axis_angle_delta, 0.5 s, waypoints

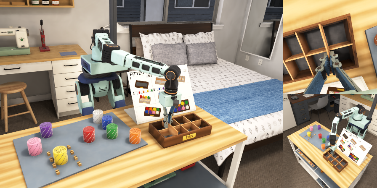R 679 95 842, -1 1 -100, -6 -100 0, 3. Base. Camera 1470 -558 1474, -77 48 -42, 51 86 4

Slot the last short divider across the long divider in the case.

position: 0.0 0.0 -1.3; gripper: 0.0
